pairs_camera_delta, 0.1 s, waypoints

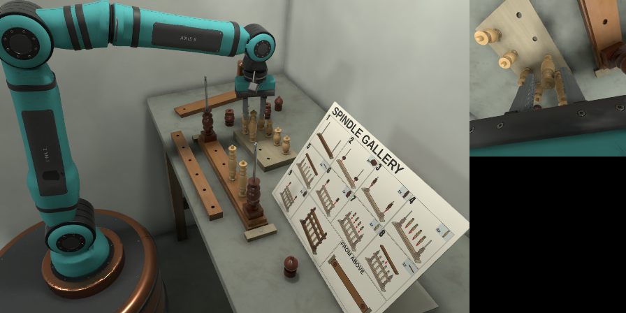R 57 -126 1135, 0 79 61, -99 7 -9, 39. Camera 718, 0 -79 -61

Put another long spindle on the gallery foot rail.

position x=+0 y=+11 z=+9 rotation rx=+0.0 ry=+0.2 rz=+0.4
